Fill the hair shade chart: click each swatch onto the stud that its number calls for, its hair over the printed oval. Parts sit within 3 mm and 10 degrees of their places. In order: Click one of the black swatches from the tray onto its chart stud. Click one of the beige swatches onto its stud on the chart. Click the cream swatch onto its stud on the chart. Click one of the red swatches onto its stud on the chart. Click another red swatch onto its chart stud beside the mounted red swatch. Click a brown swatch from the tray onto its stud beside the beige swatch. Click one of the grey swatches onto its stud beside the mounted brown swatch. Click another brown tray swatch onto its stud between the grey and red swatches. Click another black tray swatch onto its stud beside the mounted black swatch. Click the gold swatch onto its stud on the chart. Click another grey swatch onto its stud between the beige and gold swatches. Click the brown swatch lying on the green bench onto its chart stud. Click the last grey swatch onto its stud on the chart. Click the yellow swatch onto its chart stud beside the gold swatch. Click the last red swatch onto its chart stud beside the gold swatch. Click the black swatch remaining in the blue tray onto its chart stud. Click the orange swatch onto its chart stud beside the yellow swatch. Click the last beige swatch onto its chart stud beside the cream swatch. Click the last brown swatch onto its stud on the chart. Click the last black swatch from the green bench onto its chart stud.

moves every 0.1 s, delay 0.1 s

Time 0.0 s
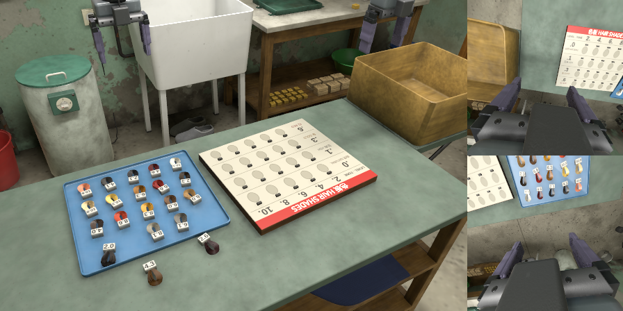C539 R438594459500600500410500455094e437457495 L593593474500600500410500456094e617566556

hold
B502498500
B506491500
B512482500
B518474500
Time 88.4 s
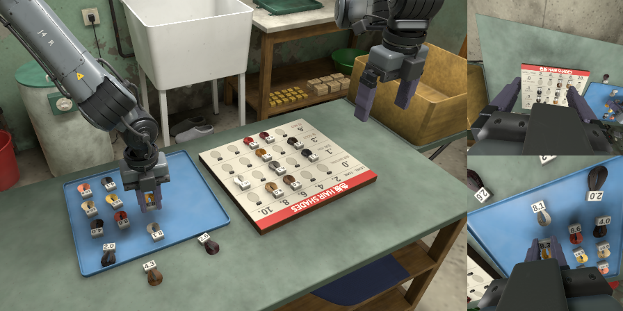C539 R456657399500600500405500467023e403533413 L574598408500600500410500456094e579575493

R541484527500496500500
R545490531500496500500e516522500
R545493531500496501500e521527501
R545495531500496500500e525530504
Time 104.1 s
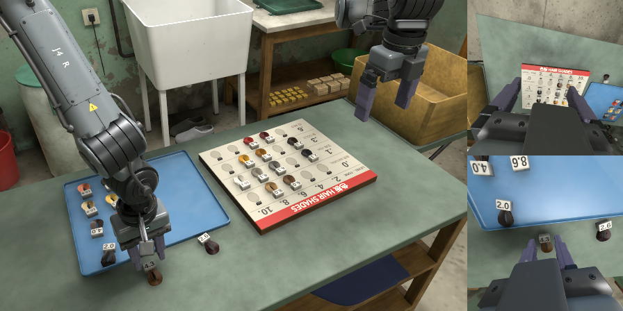C539 R460659364500600500586500551038e423528388 L574598408500600500410500456094e579575493

hold
hold
R499502499
R498506498
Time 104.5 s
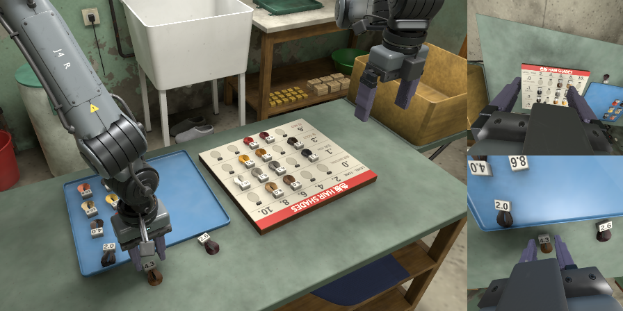C539 R460659364500600500586500551038e423528388 L574598408500600500410500456094e579575492

R499512499
R500516500
R501511500
R500504500
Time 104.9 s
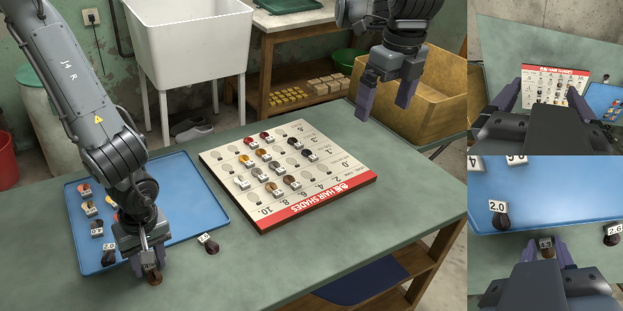C539 R460665364500600500586500551038e426532388 L574598408500600500410500456094e579575492

hold
R500500500500501500462
hold
hold
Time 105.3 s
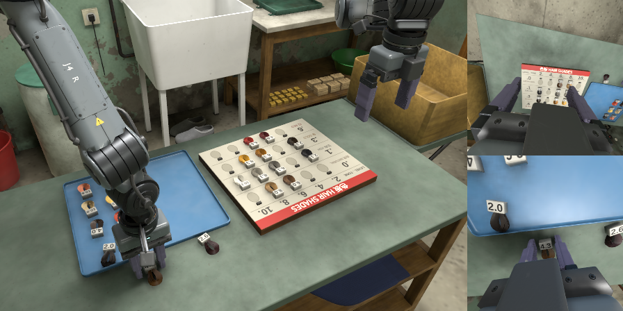C539 R460665364500600500587500550038e427532388 L574598408500600500410500456094e579575492

hold
hold
hold
hold
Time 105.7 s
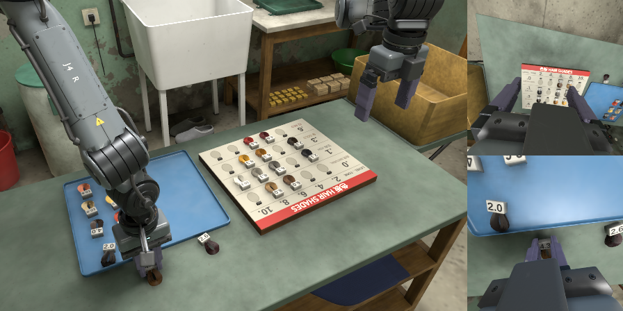C539 R460665364500600500587500550024e427532388 L574598408500600500410500456094e579575492

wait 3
R500491500
R501482502500502500500e492485496
R508477510500513500500e489486499
R518477520500526500500
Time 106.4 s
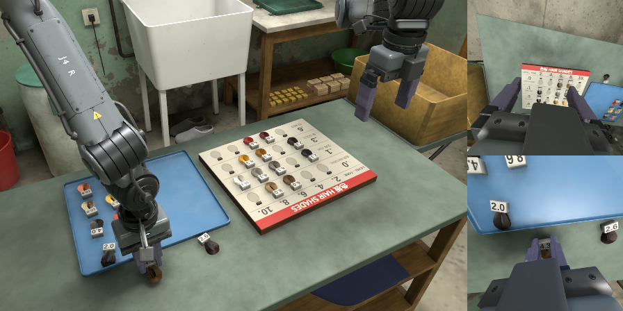C539 R460661364500600500587500549023e425529387 L574598408500600500410500456094e579575493

R528481532501536500500
R535485541501542500500
R539488544500545500500
R540492545500546500500
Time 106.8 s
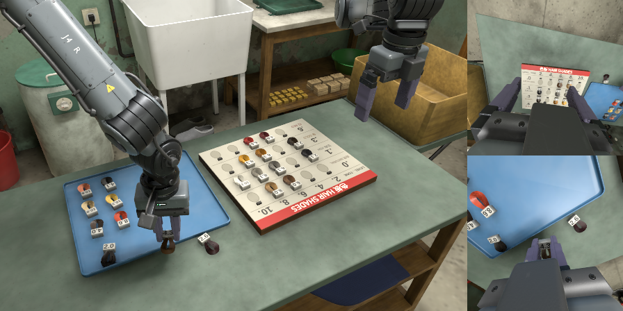C539 R471652377500600500600500500023e421528390 L574598408500600500410500456094e579575493

R540494545500546500500
R540495545500546500500e517524505
R540496545500545500500e521526506
R540497545500545500500
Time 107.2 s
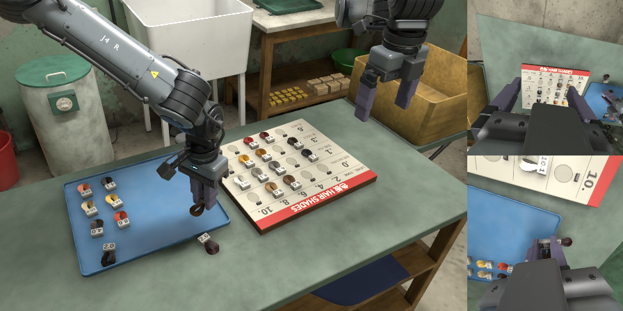C539 R489649397500600500577500436023e426537393 L574598408500600500410500456094e579575493

R540499546500546500500
R540500546500546500500
R540500546500546500500
R539500545500546500500
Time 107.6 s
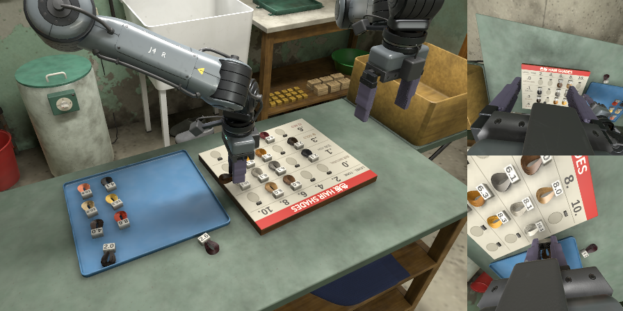C539 R506648418500600500518500402023e437552400 L574598408500600500410500456094e579575493

R539502545500546500500
R539503545500545499500
R536504542500542499500e527524542
R532505537500538500500e524518538
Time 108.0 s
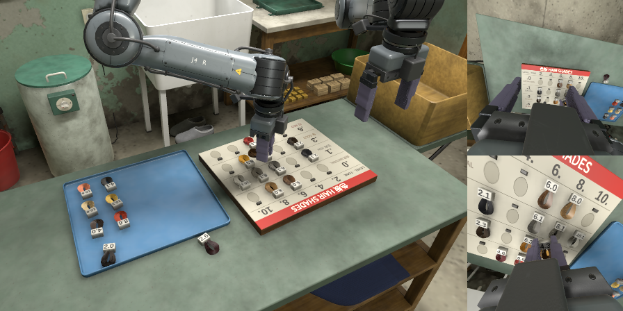C539 R524649438500600500451500413023e450567417 L574598408500600500410500456094e579575492

R526507529500531500500e518512529
R519509523500524500500e512506517
R510510512499514500500
R503510503
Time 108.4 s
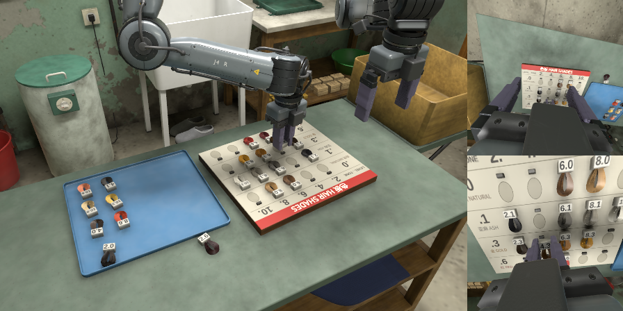C539 R536652452499600500416500446023e459573430 L574598408500600500410500456094e579575493

R500506499500500499500
R499502499
hold
hold
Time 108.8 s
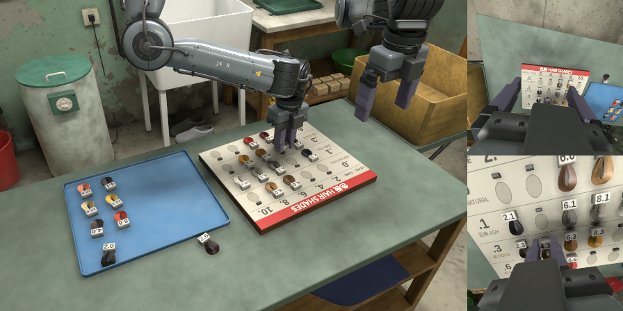C539 R536655452500600500414500449023e460573429 L574598408500600500410500456094e579575493

R500503500
R500507499
R500508499
R500507500
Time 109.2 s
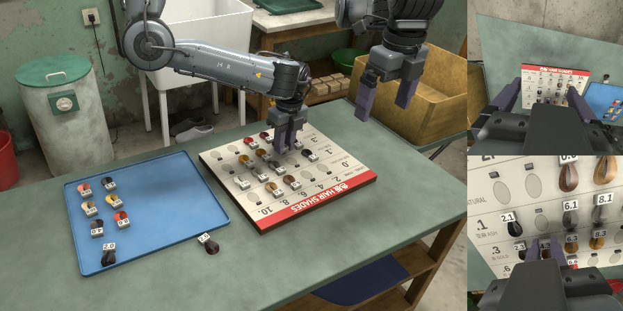C539 R536657452500600500414500449023e460572428 L574598408500600500410500456094e579575493

R498508501
R496510500
R494511500
R492514500
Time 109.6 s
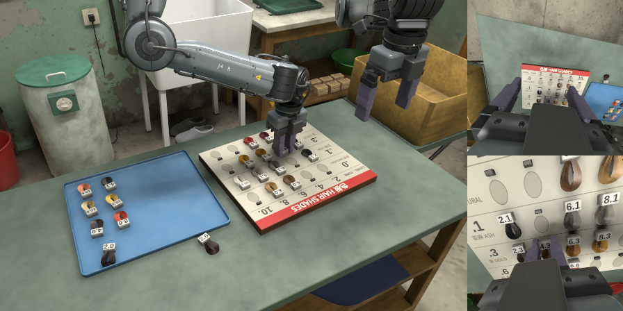C539 R536659452500600500414500449023e461572427 L575598408500600500410500456094e579575493

R491515500
hold
R494511500
R497506500
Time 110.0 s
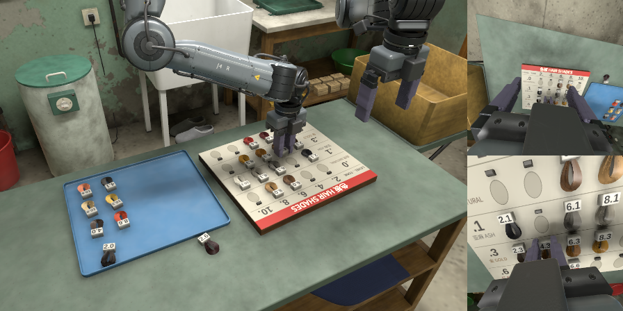C539 R536659452501600500414501449023e460572426 L575599408500600500410500456094e579575493

R499502500
R501499500
hold
hold
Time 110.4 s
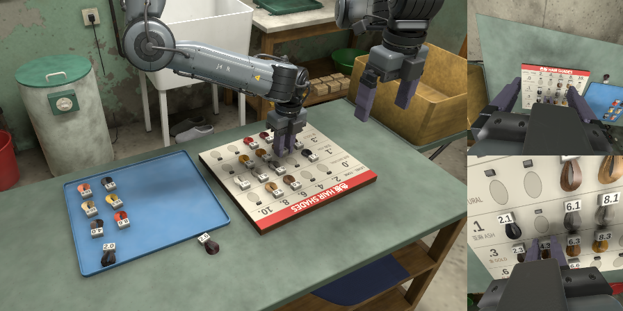C539 R536659452501600500414501449023e460572427 L574599408500600500410500456094e579575493

hold
hold
R501499500500500501515
hold
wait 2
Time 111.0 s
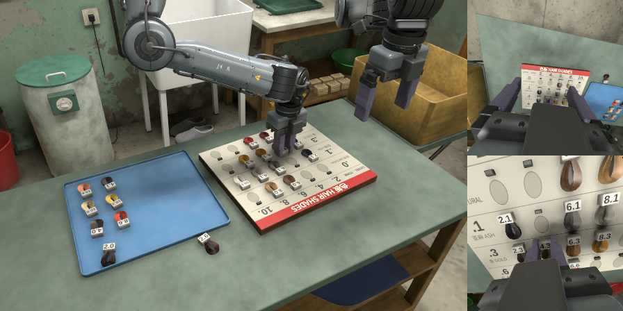C539 R536659452501600500414501449030e460572427 L574598408500600500410500456094e579575493

hold
hold
R499495500
R500487500
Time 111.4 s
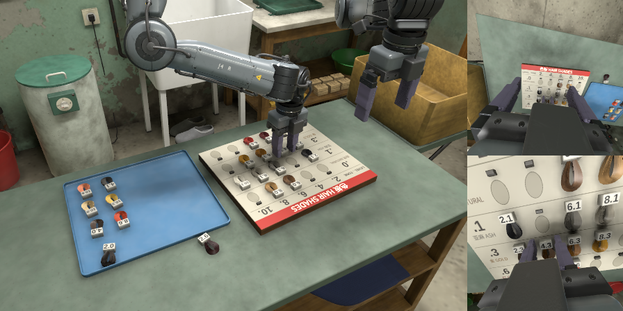C539 R537659452500600500414500449038e461572427 L574598408500600500410500456094e579575493

R492484498e489501504
R477486494e477498499
R463489489500499500500e465493494
R454493487e458487488
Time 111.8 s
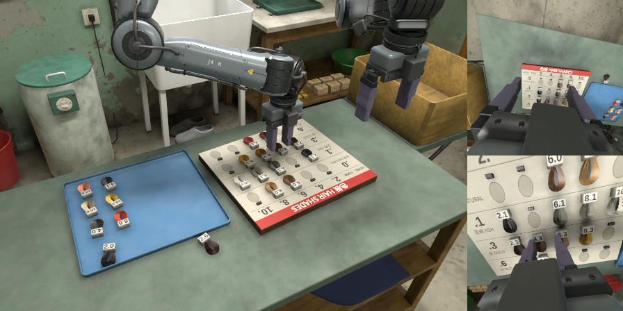C539 R530652451500600500414500449038e455572429 L575598408500600500410500456094e579575493

R452496486e456482482
R451497486500499500500e457478479
R451498487e458473478
R450499486500499500500e459469479
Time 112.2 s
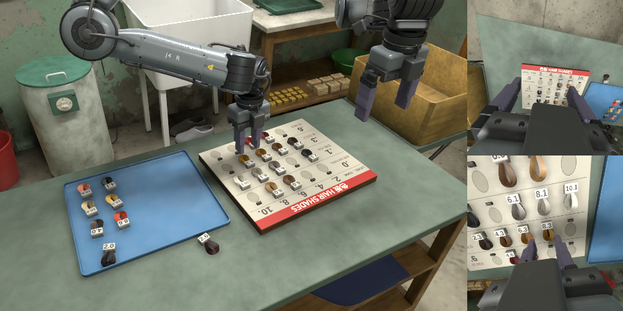C539 R509650445500600500415500448038e436565421 L574598408500600500410500456094e579575493

R450499486e461466482
R451499487500499500500e463465485
R451500487e466464489
R451501487500499500500e468464492
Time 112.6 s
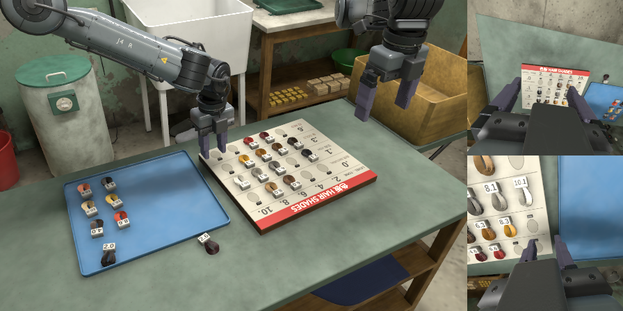C539 R487650438500600500416500446038e418550413 L574598408500600500410500456094e579575493

R450501486
R451501486500499500500
R450502487
R450502487500499500500
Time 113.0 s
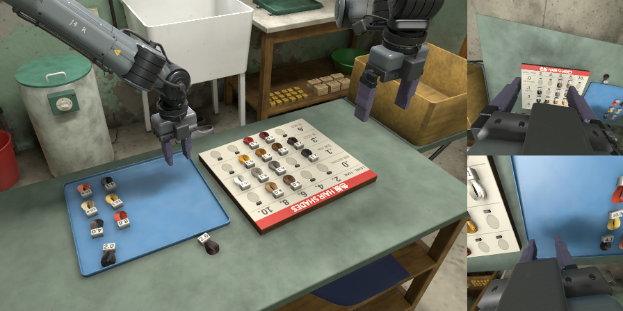C539 R465650432500600500416500445038e405534411 L574598408500600500410500456094e579575493

R451503486500499500500
R451504486500499500500
R452505487500499500500
R454506487
